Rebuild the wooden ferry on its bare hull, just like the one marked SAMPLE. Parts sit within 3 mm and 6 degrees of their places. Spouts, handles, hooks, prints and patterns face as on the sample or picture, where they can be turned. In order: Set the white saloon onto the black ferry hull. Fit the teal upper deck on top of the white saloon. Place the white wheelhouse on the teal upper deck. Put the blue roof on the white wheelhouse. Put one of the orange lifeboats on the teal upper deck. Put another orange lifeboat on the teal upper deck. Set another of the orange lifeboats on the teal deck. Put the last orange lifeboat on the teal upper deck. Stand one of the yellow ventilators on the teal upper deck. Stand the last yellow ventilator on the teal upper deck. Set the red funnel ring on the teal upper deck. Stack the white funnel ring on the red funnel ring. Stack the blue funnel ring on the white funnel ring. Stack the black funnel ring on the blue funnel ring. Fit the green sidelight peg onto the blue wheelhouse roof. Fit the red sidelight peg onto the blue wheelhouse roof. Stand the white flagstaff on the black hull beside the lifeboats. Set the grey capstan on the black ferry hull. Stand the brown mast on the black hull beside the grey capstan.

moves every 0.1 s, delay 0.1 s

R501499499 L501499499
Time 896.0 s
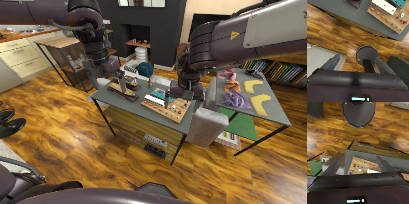C546 R528585323500600500401500517110e567486257 L453570337500600500599500483110e407496276 E509546

R501498499 L501497499
R501493498e499495502 L501493498e502494502
R501487498e499487502 L501487498e501487502
R501481498e499482503 L500481498e501481502
R501477498e499480502 L500476498e503479502
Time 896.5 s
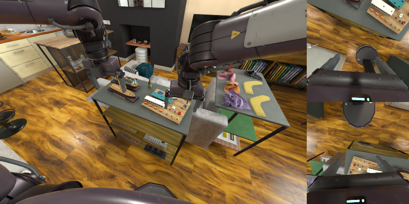C546 R528585323500600500401500517110e567487256 L453569337500600500599500483110e407497276 E509546

R500473499e499479500 L501473498e504477501
R501476499e499480501 L501476499e503478502
R501478499e499480502 L501478499e503479502
R501479499e499481502 L501479499e503479502
R501481499e499481502 L501480499e502480502
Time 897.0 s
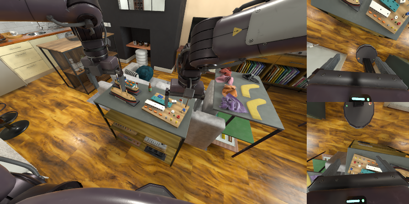C546 R528583323500600500401500517110e567485256 L453568337500600500599500483110e408495276 E509546

R501481498e499481503 L501481498e501481503
R501480498e499481503 L501480498e501480503
R501478498e499480502 L501478498e502479502
R501479498e499480503 L501479498e502479502
R501479499e499480503 L501479499e502479503
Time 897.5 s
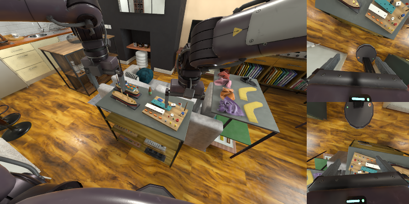C546 R528583323500600500401500517110e567486256 L453568337500600500599500483110e408496276 E509546

R501480499e499480503 L501479499e502479503
R501480499e499480503 L501479498e502479502
R501482498e499481504 L501481498e501481503
R500486498e499484505 L501486498e500484504
Re499492504 Le501492504
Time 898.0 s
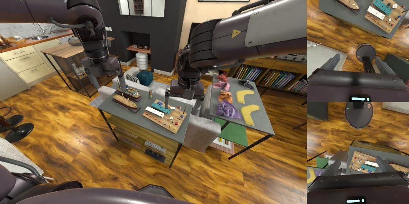C546 R528585323500600500401500517110e567486256 L453569337500600500599500483110e408496276 E509546

R501498499 L500498499
hold
hold
hold
hold
B501502500
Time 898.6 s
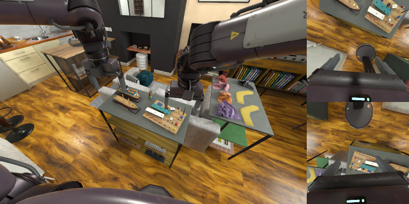C546 R528585323500600500401500517110e567486257 L453570337500600500599500483110e407496276 E509546

B505507500
B510513499
B514520498
B518526498
B522531498
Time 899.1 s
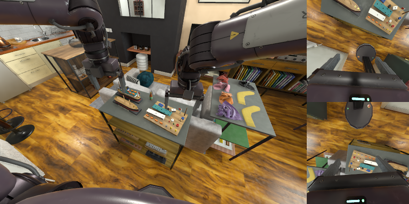C546 R528585323500600500401500517110e565486258 L453569338500600500599500483110e406496278 E509546

L497500499 B526536498
B529541497
B532545496
B535548496
B537551497
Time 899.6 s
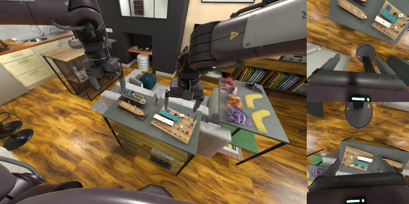C546 R528585323500600500401500517110e566486257 L453570337500600500599500483110e407496277 E509546

B539554497
B540555496
B541556495
B541557496
B540557496
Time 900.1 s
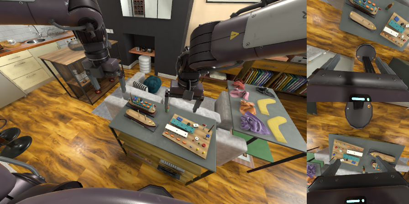C546 R528585323500600500401500517110e564486259 L453570337500600500599500483110e405496279 E509546

B539556496
B539554496
B537552496
B535549496
B532545497
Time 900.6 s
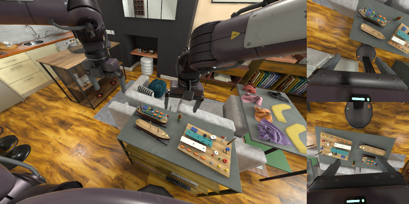C546 R528585323500600500401500517110e567486256 L453570337500600500599500483110e408496276 E509546

B530540497
B526536497
B523532498
B519526498
B514520499
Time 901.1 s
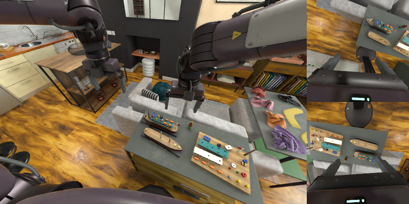C546 R528585322500600500401500517110e567485256 L454570337500600500599500483110e408496275 E509546

B510514499
B506508499
hold
hold
hold
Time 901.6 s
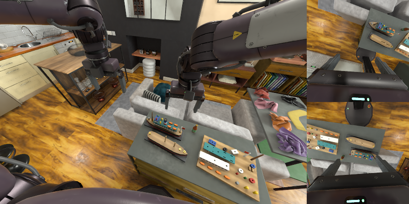C546 R529585322500600500401500517110e568485255 L454570336500600500599500483110e408495275 E509546

hold
hold
E499500
E486507
E459519
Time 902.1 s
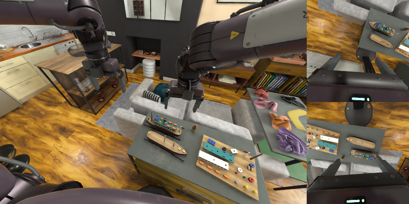C546 R528585323500600500401500517110e567486257 L453570337500600500599500483110e407496276 E509546

E425535
E396548
L502499498 E383555
E388552
E412541
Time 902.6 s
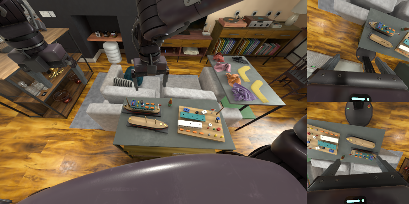C556 R490582330500600500403500477110e551482284 L415566314500600500597500523110e396492240 E486556

E447525
hold
hold
hold
hold
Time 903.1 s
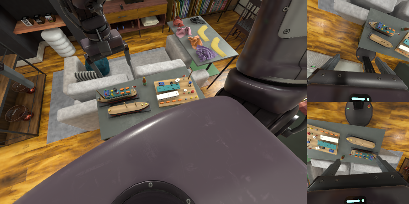C565 R461579325500600500414500449110e533480300 L395564287500600500586500551110e399490211 E469564

hold
hold
R505506501500503500460 L501499498
R509515502500506500460 L500499495
R514526504500511500460 L499499492
R520536506500516500500 L497499488e503498492
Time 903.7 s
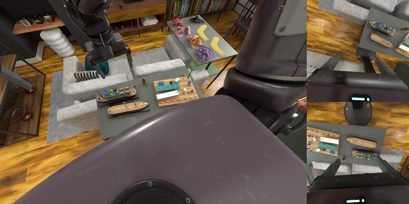C565 R463584326500600500411500454110e533481302 L394564286500600500586500551110e399490210 E469565

R527546510500522501500e509522536 L495499484e506496487
R534551512500527501460e517534550 L494499480e504498485
R539553513500531500468e525546554 L494499478e503498483
R541554514500533500500e531555551 L493499476e506498482
R542553514501534500500e535561543 L492499475e505499482
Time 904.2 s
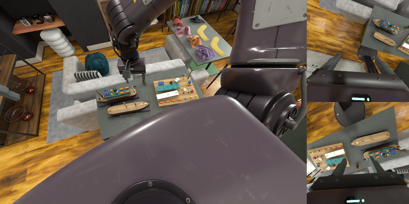C565 R479611332500600499400500502070e541496323 L390564276500600500586500551110e401489201 E469565

R542553514501535500500e538564534 L491499474e506499483
R541553514500535500500e540566523 L490500473e509497484
R541553515500534500500e541565513 L491499474e508499484
R541553515501534500500e540561503 L491499475e505502485
R541554514501534500500e537554495 L491500475e508500486
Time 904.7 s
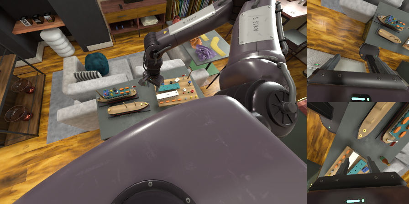C565 R501641340500600499423500563054e563531338 L384564262500600500586499551110e404489189 E469565

R539552513500532500500e528540492 L491500476e512496488
R535549512500529500500 L492499478e510497490
R528542510501524500500 L493499481
R521533507501518500500e508519495 L494500485
R514521504500512501500e507515495 L496500490
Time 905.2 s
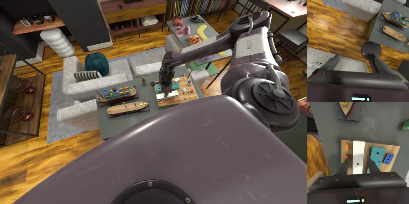C565 R520667347500600500467500594054e577551335 L379564251500600500586500551110e408490181 E469565

R508511502500508501500e504508497 L498500494
R503503501
R501500500 L500499498
hold
hold
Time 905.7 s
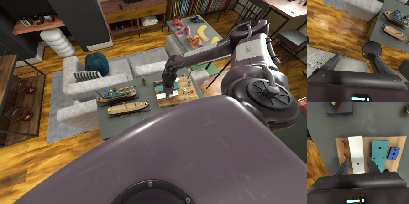C565 R523672348499600500476500597054e579555334 L378564249500600500586500551110e409490179 E469565

hold
hold
R501499498 L502499498
hold
R501499498
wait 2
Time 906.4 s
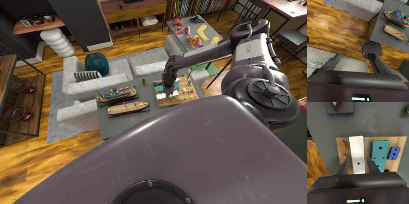C565 R523672348499600500476500597054e580555333 L378564249500600500586500551110e409490179 E469565

hold
R499503500500500499500
R499508500 L501500498
R500512499
R500513499
R500511499
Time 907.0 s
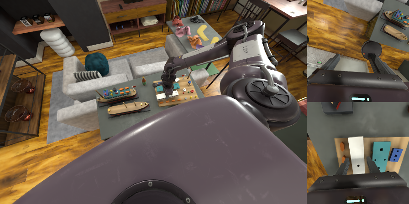C565 R523675348500600500476500597054e577557334 L378564249500600500586500551110e409490179 E469565

R500508499
hold
R501500499
R501499499500500500460
R500499499500500500460
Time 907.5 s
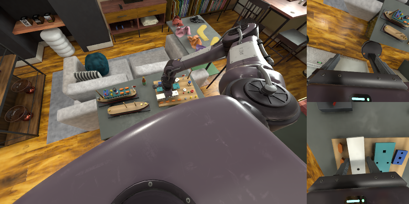C565 R523679348500600500476500597054e576558335 L378564249500600500586500551110e409490179 E469565

R500499499501500500460
hold
R501500499500500500460
R501500499500500500490
R501500499500500500490
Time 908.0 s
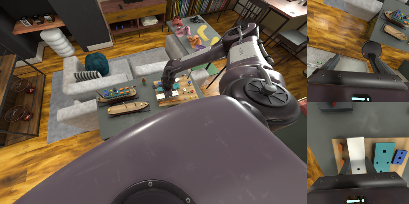C565 R523679348500600500476500597041e576558335 L378564249500600500586500551110e409490179 E469565

R501500499500500500490
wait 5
R496494498500500500505
R491487496
R482475494
R473465490500501500500
R462460485
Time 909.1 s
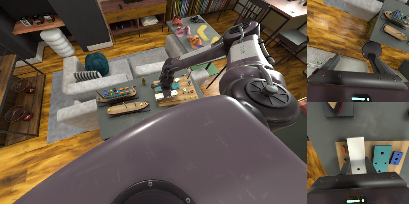C565 R519674346500600500476500597041e575557335 L378564249500600500586500551110e409490179 E469565

R454460482500501500500
R447462480e459488514
R444465479500501500500
R443470479
R442475478500501500500
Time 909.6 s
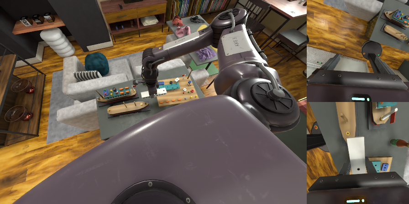C565 R493652337500600500478500598041e559550341 L378563249500600500586500551110e410490179 E469565

R443481478500501500500
R444486478500501500500e439489496
R447492479500501500500e441489492
R452496482500501501500e449491487
R461500485500501501500e458493486
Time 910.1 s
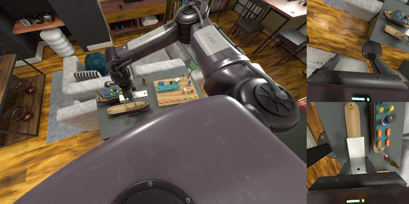C565 R462643326501600500480500598041e527546341 L379563249500600500586500551110e410490179 E469565

R471502489e467498487
R481503493
R490503496
R497502498
R501502499
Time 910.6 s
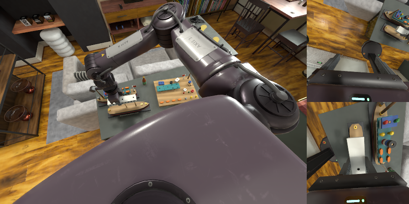C565 R446645321500600500481500598041e512546335 L379563249500600500586500551110e410490179 E469565

hold
hold
hold
hold
hold
R503499500
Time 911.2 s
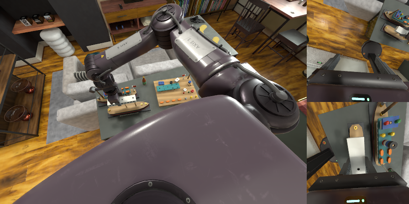C565 R446646321500600500481500598041e512546335 L379563249500600500586500551110e410490179 E469565

hold
hold
hold
R501501499500501500500
R501503499
R501503499
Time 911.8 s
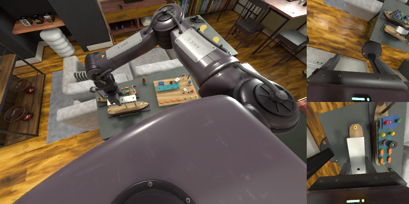C565 R446646321500600500482500598041e512546335 L379563249500600500586500551110e410490179 E469565

R502503500
R502506500
R502508500
R501509499
R501509499
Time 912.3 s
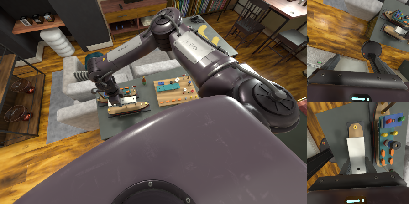C565 R446650321500600500482500598041e511548335 L379563249500600500586500551110e410490179 E469565

R501507499
R502505500
R502508500
R502512500
R501519499
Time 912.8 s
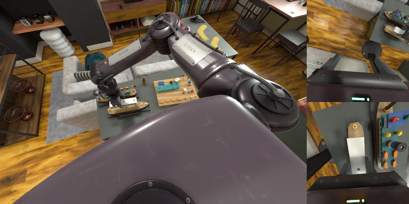C565 R446655321500600500482500598041e511551334 L379563249500600500586500551110e410490179 E469565

R501524500
R502524499
R502520499
R501515500
R502509500
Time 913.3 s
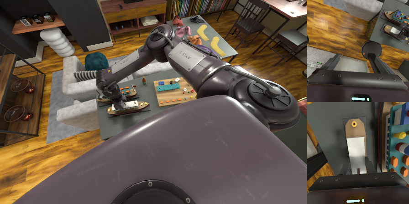C565 R446667321501600500482500598041e508558332 L379563249500600500586500551110e410490179 E469565

R501504500
R501501499
hold
hold
R502499500
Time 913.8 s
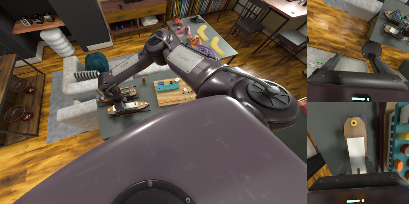C565 R446670321500600500482500598041e508560331 L379563249500600500586500551110e410490179 E469565

hold
R502500500500500500510
R502500500500500500506
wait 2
R501499499
hold
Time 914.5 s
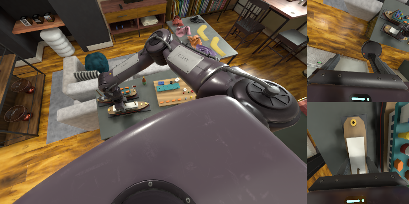C565 R446670321501600500482500598047e508560331 L379563249500600500586500551110e410490179 E469565

hold
hold
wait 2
R501494500500500500515
R502487500
R506482500
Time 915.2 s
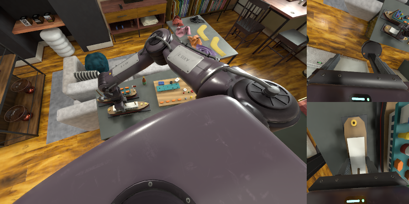C565 R446669321501600500482500598047e508560331 L379563249500600500586500551110e410490179 E469565

R511479501
R519478502
R528478504
R538479507
R545481510
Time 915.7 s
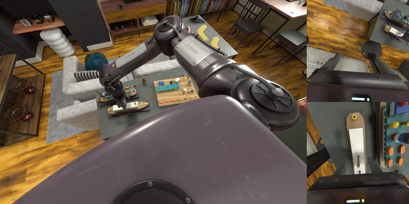C565 R454658322500600500482500598062e517553337 L379563249500600500586500551110e410490179 E469565

R550486513
R553491515e549487510
R553496518e548489505
R551501521e548495502
R550508524500501500500e545499498
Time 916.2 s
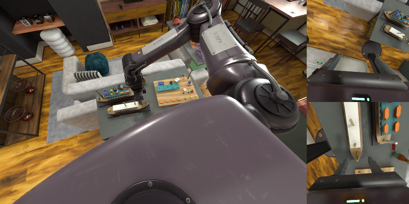C565 R480652329500600500482500598062e543546343 L379564249500600500586500551110e410490179 E469565

R549514526
R547516528e543509493
R547517531e539512490 Le501499504
R545519533e531510490
R542519535e526511490
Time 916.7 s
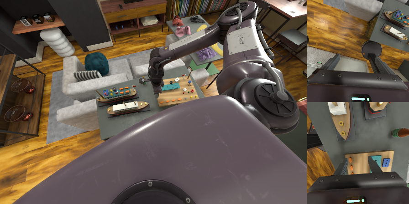C565 R506659344500600500483500598062e568548339 L378563249500600500586500551110e410490179 E469565

R538519535e518512492
R534518533
R527516529
R520514522
R513511515
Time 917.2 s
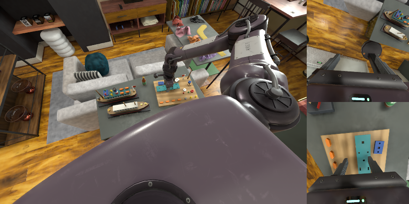C565 R526670363500600500483500598062e577553335 L378564249500600500586500551110e409490179 E469565

R508508508
R504503503
R501500500
hold
hold
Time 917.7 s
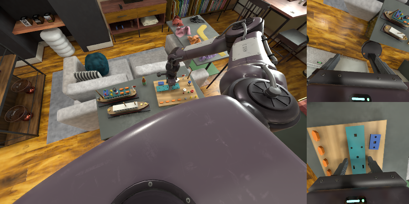C565 R530674368500600500483500598062e576554335 L378564249500600500586500551110e409490179 E469565

hold
hold
hold
R499499498
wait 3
R500503499
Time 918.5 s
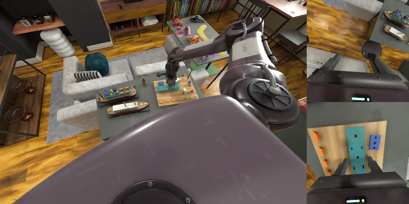C565 R530674367500600500483500598062e576554335 L378564249500600500586500551110e409490179 E469565

R500506499
R500508499
R500509499
R500508499
R500505499
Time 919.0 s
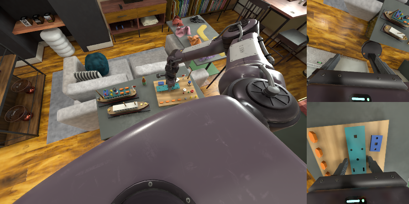C565 R530677367500600500483500598062e574556336 L378564249500600500586500551110e409490179 E469565

hold
R501500499
R501499499500500500460
R501499499500501500460
R500499500500500500460
R500499499500500500500
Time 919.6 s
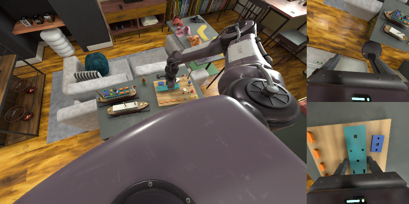C565 R530679367500600500483500599062e573557336 L378564249500600500586500551110e409490179 E469565

hold
R500499499500500500460
R500499499500500500490
R500499499500500500490
R501499499500500500490
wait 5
R498495498500503500505
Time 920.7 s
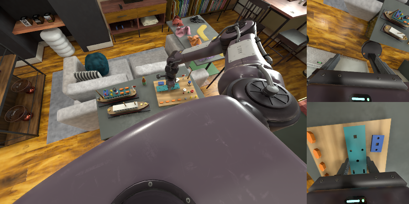C565 R530679367500600500483500599049e573557336 L378564249500600500586500551110e409490179 E469565

R494489496501506500500
R490485493501511500500
R486484490500517500500
R479484487500523500500
R474484484500529500500
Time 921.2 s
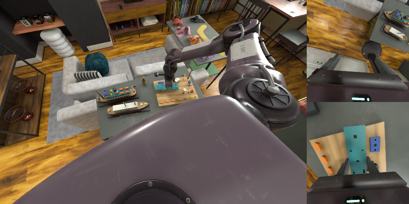C565 R525674365500600500500500600049e575556336 L378564249500600500586500551110e409490179 E469565

R471483482500533500500
R469483480500536500500e487500505
R467483480500537500500e484500506
R467483480500537501500e481503506
R468484480500537500500
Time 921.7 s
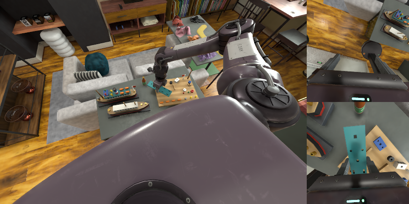C565 R509665356500600500559500581050e569556338 L378564249500600500586500551110e409490179 E469565

R468484480500538500500
R468483480500538500500 L501499499
R468483480500538500500
R468484480500537500500
R468484480500537501500e471498504
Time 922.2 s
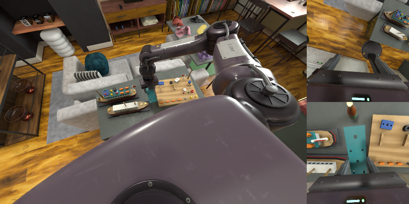C565 R491656345500600500598500522050e559559340 L378563249500600500586500551110e410490179 E469565

R468485480500538501500e467490504
R468487480500538500500e464484504
R469490480500537500500e461487501
R469492480500537500500e464488499
R468494480500537501500e463495496
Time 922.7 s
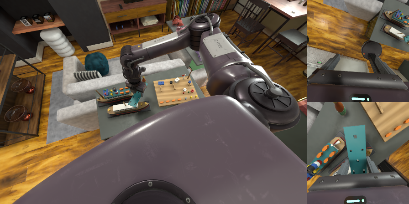C565 R471648333500600500585500447050e537553342 L379564249500600500586500551110e410490179 E469565

R470497481500537500500e465498494
R471499482500535501500e467498493
R474502484500532501500e471504492
R479502486500526500500e477504492
R484502489500520500500e478498492
